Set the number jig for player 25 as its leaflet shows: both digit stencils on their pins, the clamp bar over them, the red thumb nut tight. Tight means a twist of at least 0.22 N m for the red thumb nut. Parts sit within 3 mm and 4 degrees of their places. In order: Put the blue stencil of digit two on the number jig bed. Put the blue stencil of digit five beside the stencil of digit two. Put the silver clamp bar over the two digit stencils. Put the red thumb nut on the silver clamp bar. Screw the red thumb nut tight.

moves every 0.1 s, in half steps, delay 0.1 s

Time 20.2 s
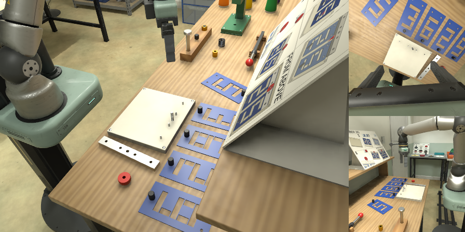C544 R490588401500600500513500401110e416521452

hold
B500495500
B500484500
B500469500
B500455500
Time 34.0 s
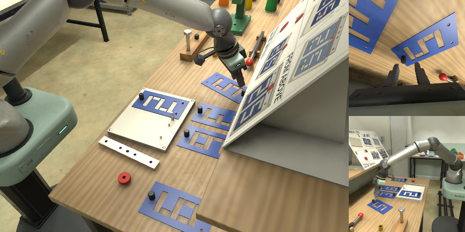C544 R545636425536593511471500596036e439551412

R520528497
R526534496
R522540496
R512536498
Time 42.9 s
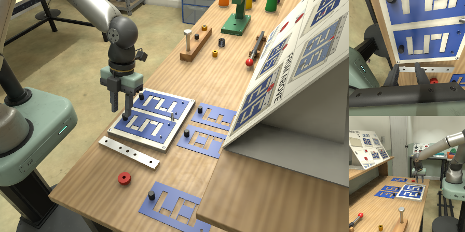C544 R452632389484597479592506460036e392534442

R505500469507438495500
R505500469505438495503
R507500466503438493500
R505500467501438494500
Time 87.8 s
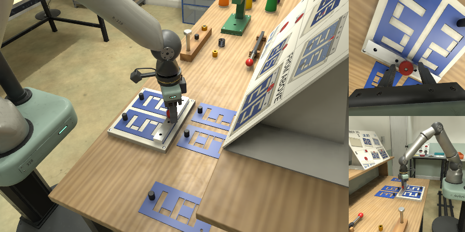C544 R489641394500600500482500598038e421523385

hold
R500500502500508500500
R498500502500538500500
R498500502500574500500
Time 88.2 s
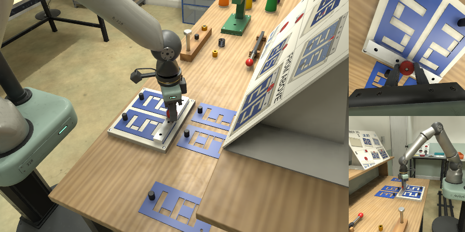C544 R489641394500600500484500599033e421523385

R498500502500596500500e496502537
R501500504500606500500
R501500504500610500500
R501500504500612500500
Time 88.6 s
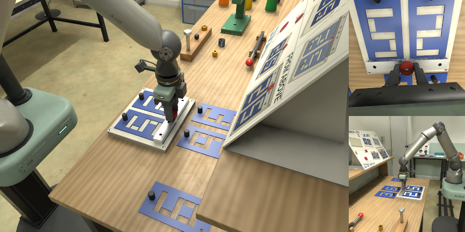C544 R489641394500600500547500588032e420524391

R501500504500612500500
R500500502500612500500
R500500502500612500500
R502500500500612500500
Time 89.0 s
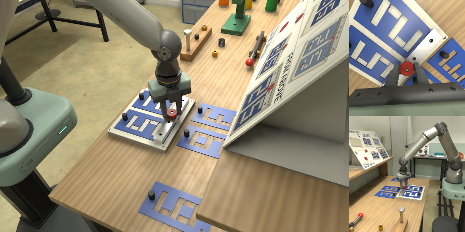C544 R489641394500600500597500525034e419525398

R500502500500610500500
R500502500500610500500
R500502500500610500500
R500502500498606500500
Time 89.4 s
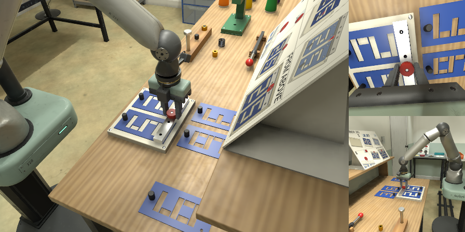C544 R489641394500600501577500436033e419527407

R498502500498592500500
R498500502500572502500
R498500502500554500500
R498500502500538500500
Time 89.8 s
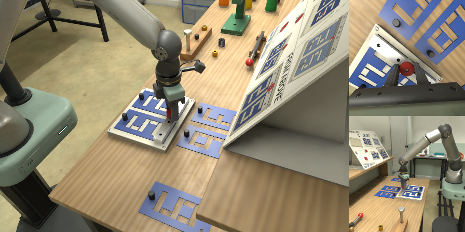C544 R489641394500600500524500403034e418529413

R498500502500520500500
hold
hold
R498500502502500500520
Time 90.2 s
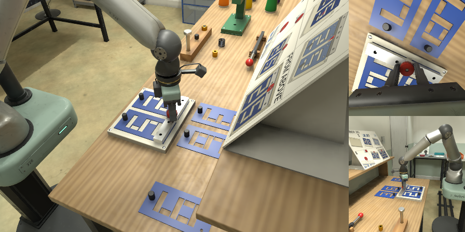C544 R489641394500600500512500401033e418530414

hold
hold
hold
hold
hold
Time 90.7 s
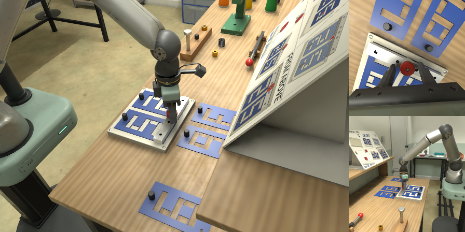C544 R489641394501600501511500401053e418530414

R500500500500460500500
R500502500498420500500
R500500498498404500500
R500500500500396500500e503490471
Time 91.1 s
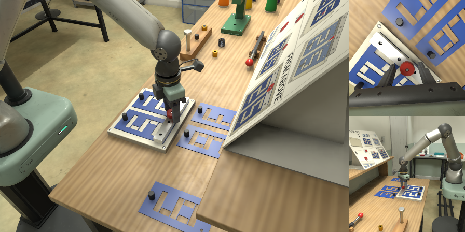C544 R489641394500600500557500418053e418528409

R500500500502392500500
R500500502500392502500
R500500500500392500500
R500500500500392500500
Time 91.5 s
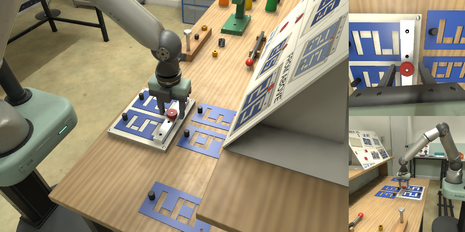C544 R489641394500600500599500487053e419525402

R500500498500392500500
R500500500500392500500
R500498500500392500500
R500500500500392500500
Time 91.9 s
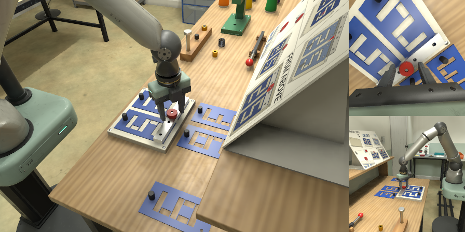C544 R489641394500600500576500565053e420524394

R500500500500392500500
R500500500500392500500
R500500500500400500500
R500500500500414502500
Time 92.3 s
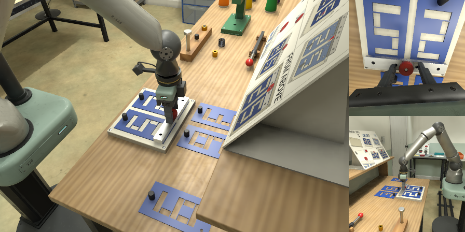C544 R489641394500600500505500600053e421523387

R500500500500448502500
hold
hold
R500500500500500498460
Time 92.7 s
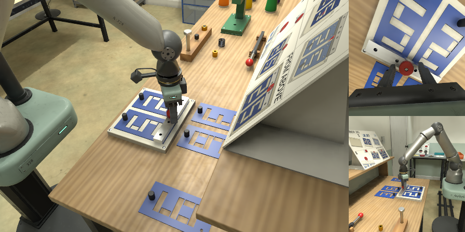C544 R489641394500600500482500598053e421524385

R500500500500500498460
R500500500500500500460
R498500502500500502490
R498500502500508500490
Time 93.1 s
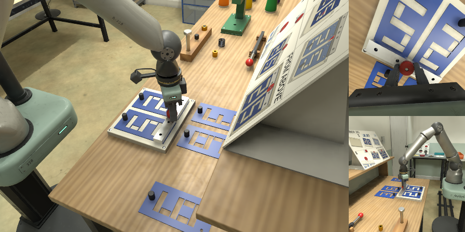C544 R489641394500600500482500598033e421523385

R498500502500538500490
R498500502500572502500
R498500502500596502500
R500500502500608500500
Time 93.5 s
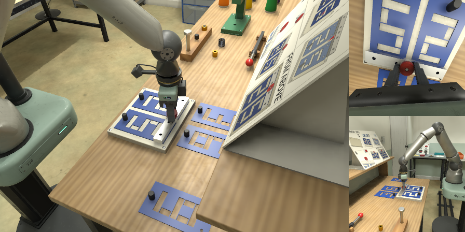C544 R489641394499600500518500598034e421524387

R500500502500612498500
R501500504500610498500
R500500502500612500500e497506541
R502500502500612500500
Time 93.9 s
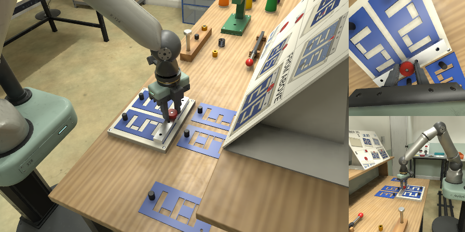C544 R489641394500600500590500543033e420524396

R502502502500610500500
R502502500500610500500
R502500500500610500500
R500500500500612500500
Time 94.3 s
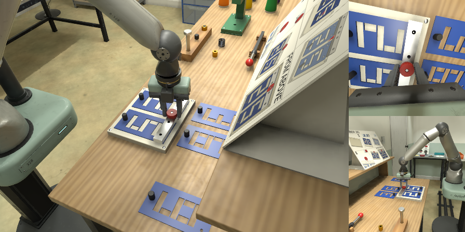C544 R489641394500600500593500463034e419526404

R500500500500610500500
R498502498500606500490
R498502500500592500490
R498502500500572500490
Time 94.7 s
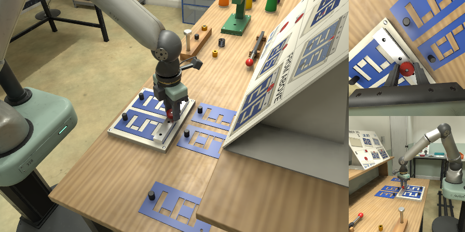C544 R489641394500600500546500411033e419528410

R498500502500552500500
R498500502500538500500
R498500502500520502500
hold
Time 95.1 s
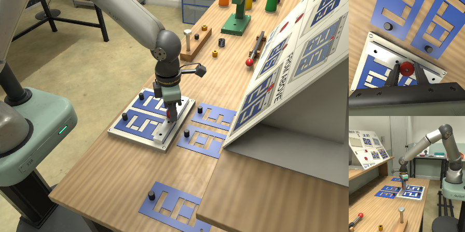C544 R489641394501600500513500401033e418530414

hold
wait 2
R498502502500500500520
hold
hold
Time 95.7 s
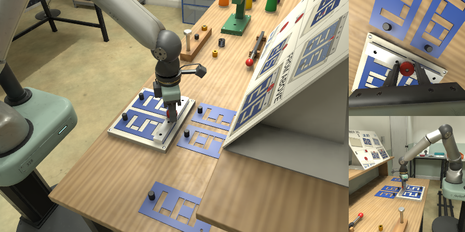C544 R489641394500600500512500401051e418530414

hold
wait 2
R500500500500462500500
R500500500500422500500
R500498500500404500500
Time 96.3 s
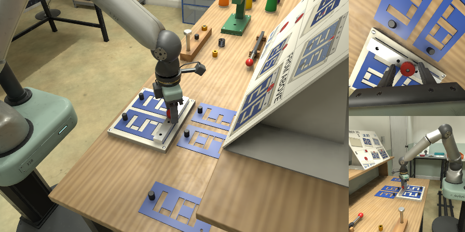C544 R489641394500600500540500408053e419529411

R500498500500396500500
R500500500500392500500
R500500500500390500500
R500500500500392500500
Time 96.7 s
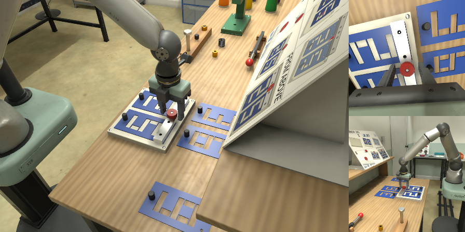C544 R489641394500600500594500467053e419526403

R500500500500392502500
R500500500500392502500e503496471
R500500500500392500500
R500500500500392500500
